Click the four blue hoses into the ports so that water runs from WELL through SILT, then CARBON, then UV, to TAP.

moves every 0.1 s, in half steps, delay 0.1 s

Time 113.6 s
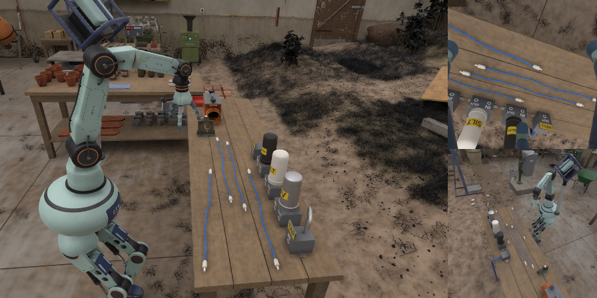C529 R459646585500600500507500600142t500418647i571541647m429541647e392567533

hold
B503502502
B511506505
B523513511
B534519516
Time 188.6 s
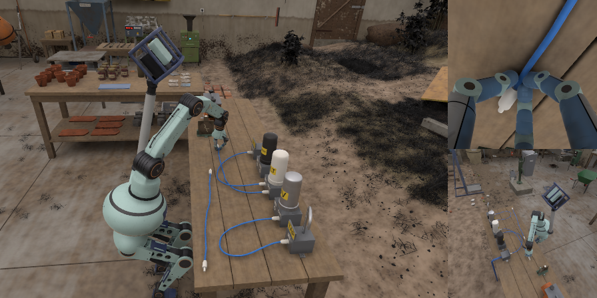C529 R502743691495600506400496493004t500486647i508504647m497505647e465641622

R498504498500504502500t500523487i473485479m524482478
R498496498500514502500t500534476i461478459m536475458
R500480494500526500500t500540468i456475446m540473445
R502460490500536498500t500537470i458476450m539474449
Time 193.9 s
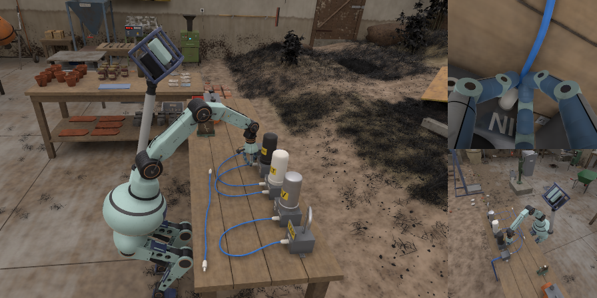C529 R553737637509600500494500600001t500487646i508504647m500505645e478639598

R494500498t500538469i457476447m538474448
R496498500t500530479i465480464m530479466
Rt500511493i487493488m507492490
Rt500495500i507504499m487504501
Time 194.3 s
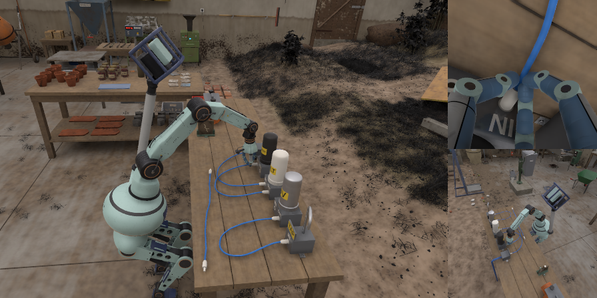C529 R552737636510600501494500600001t500487646i508504647m499505645e477638598

Rt500493500i510506500m483506501
Rt500493501i511506502m483505503
R500498498t500496501i507504502m485504503
R500498498500502500500t500494500i507504500m484504501
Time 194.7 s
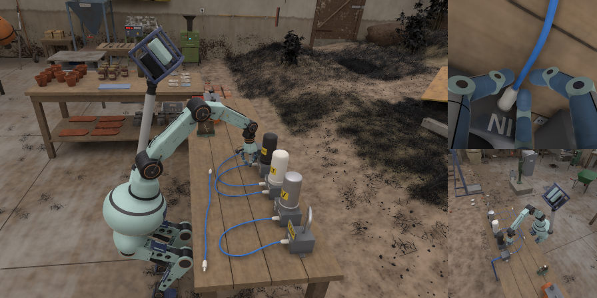C529 R552737637510600501494500600019t500481646i515509646m487510645e477638598

R498492494500510500500t500494500i506503500m483505501
R492482490500518500500m483504501
R484470480500524500500i502501500
R476462466502526500500m490500500
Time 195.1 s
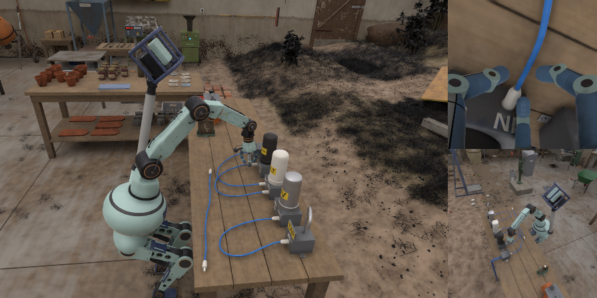C529 R550734635510599500503500600040t500474647i523513647m472516647e475636597

R467460444502526502500m502498500
R461464426500526502500m508498500
R461478406500526500500m510498500
R461490388500526500500
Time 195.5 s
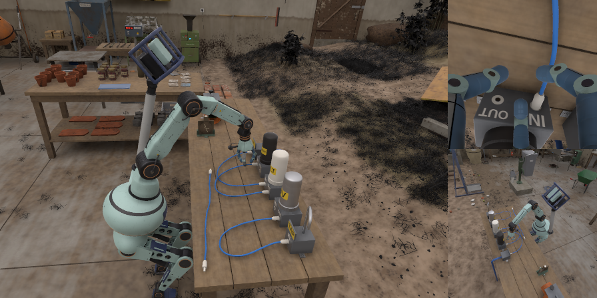C529 R542726622510599499522499598040t500474647i523513646m472515647e467628590

R463496380500526502500
R465498380500524502500
R465500380500524500500
R463500378500526500500
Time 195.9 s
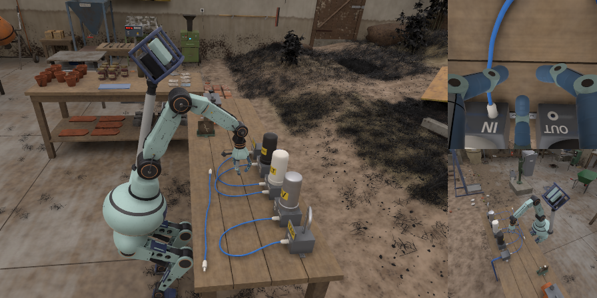C529 R534725596510599499540497592037t500474647i523513646m477514647e457620580

R463500380500526500500
R465500380500524502500
R467498380500524502500
R465498380498526500500
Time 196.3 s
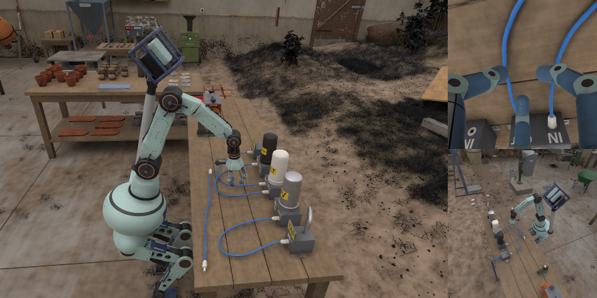C529 R526726570509600498557496582037t500474647i523513646m477514647e449616575

R463500378498526500500
R465502380500524500500
R467500378500524500500
R465500380498524502500
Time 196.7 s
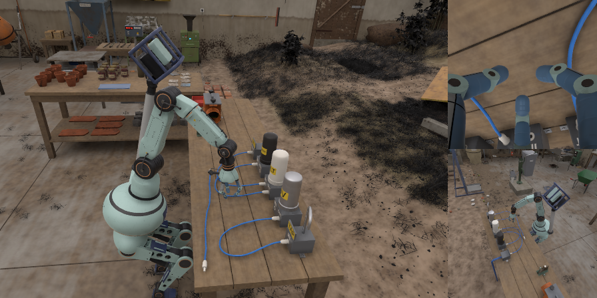C529 R518725543510600497571495570037t500474647i523513646m477514647e445615572

R465500380498526502500
R465500378500526500500
R465500376500526500500
R465502378500524502500
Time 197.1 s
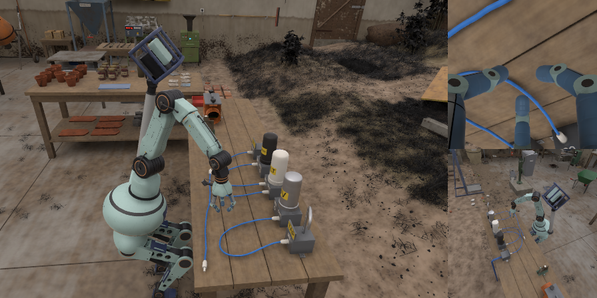C529 R510725517509600496583495555037t500474647i523513646m477514647e448616567

R467502378498524502500
R467502378498526500500
R465506380500526500500
R465514384500524500500
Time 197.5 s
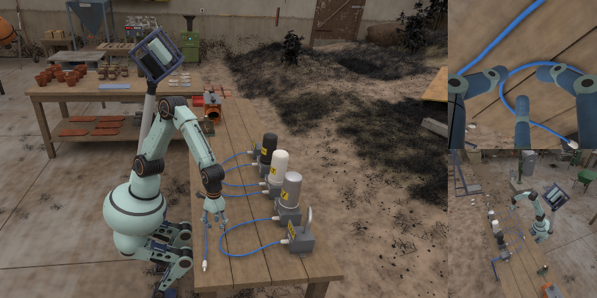C529 R503725494508600495591495541037t500474647i523513646m477514647e453620556

R469520398500524500500
R473522412498524502500
R479522430498526502500
R483522446500526500500
